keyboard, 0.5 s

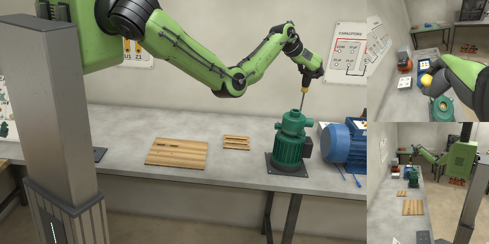R 477 382 1164, 23 79 57, 87 9 -48, 24, tips 15 28 124, 24 66 125, 6 67 124, -11 43 55. Base. Camera 767, 1 46 89, 100 -2 0

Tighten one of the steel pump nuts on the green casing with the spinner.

> d2 r2 w4 k17 q15 j6 z9 thumb -2 -19 4 index 3 11 2 middle 0 12 2
